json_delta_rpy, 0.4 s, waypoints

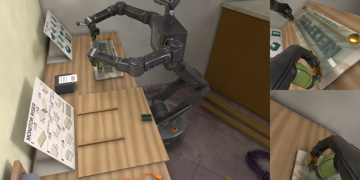R 521 -409 63, -1 1 -100, -28 -96 -1, 19, tips 16 30 124, 23 64 125, 6 63 125, -10 43 56, -22 42 51. L 514 63 63, 0 -1 -100, 12 99 -1, 19, tips 15 -30 124, 24 -65 125, 7 -64 125, -10 -43 56, -22 -42 51. Base. Camera 559 1370 984, -17 -74 -65, -98 21 1

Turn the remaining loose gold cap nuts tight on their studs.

{"right": {"position": {"x": 0.9, "y": -0.5, "z": 0.3}, "rotation": {"roll": -0.8, "pitch": 0.3, "yaw": -44.1}, "grip": 0.05, "thumb": {"thumb_x": 1.8, "thumb_y": 8.3, "thumb_z": -2.1}, "index": {"index_x": -0.8, "index_y": -5.3, "index_z": -1.3}, "middle": {"middle_x": -0.3, "middle_y": -5.1, "middle_z": -2.5}, "ring": {"ring_x": -0.1, "ring_y": 0.2, "ring_z": -0.2}, "little": {"little_x": 0.4, "little_y": 0.0, "little_z": 0.1}}, "left": {"position": {"x": 0.7, "y": -0.4, "z": 0.9}, "rotation": {"roll": 0.5, "pitch": -0.5, "yaw": -43.9}, "grip": 0.06, "thumb": {"thumb_x": 0.5, "thumb_y": -10.4, "thumb_z": -2.9}, "index": {"index_x": -0.8, "index_y": 4.8, "index_z": -1.2}, "middle": {"middle_x": -0.4, "middle_y": 6.1, "middle_z": -2.2}, "ring": {"ring_x": -0.1, "ring_y": -0.3, "ring_z": -0.2}, "little": {"little_x": 0.4, "little_y": 0.0, "little_z": 0.0}}, "base": {"forward": -0.5, "left": -0.2, "turn_left": 0.0}}
